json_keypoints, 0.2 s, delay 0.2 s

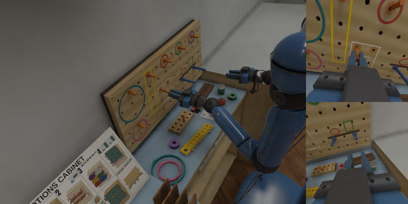R 428 -257 230, 96 -13 -23, -14 -99 -1, 25. L 608 68 275, 100 -2 0, -2 -100 2, 11. Base. Camera 37 819 1016, 53 -56 -64, -80 -57 -17
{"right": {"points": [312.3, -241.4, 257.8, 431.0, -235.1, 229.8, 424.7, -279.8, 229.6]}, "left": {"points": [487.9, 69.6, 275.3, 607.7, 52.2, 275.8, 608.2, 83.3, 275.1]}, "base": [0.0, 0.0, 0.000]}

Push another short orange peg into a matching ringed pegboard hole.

{"right": {"points": [312.8, -241.5, 257.6, 431.4, -235.2, 229.6, 425.2, -279.9, 229.4]}, "left": {"points": [519.7, 69.6, 275.3, 639.6, 57.5, 275.4, 639.9, 77.8, 274.9]}, "base": [0.1, 0.0, 0.000]}
